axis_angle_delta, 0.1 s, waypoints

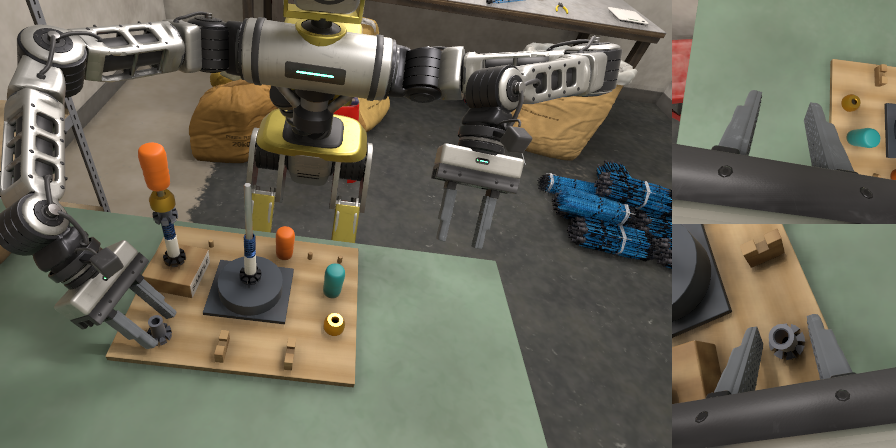R 581 -173 41, 12 63 -76, 98 -19 0, 42. L 474 244 193, 64 -8 -77, -12 -99 0, 40. Base. Camera 906 39 607, -72 5 -70, -5 99 12

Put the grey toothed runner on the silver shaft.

right position: 0.0 0.0 0.0; gripper: 0.0
left position: 0.0 -0.1 -0.1; rotation: 0.72 -0.70 -0.02 0.3
base: 0.0 0.0 0.0
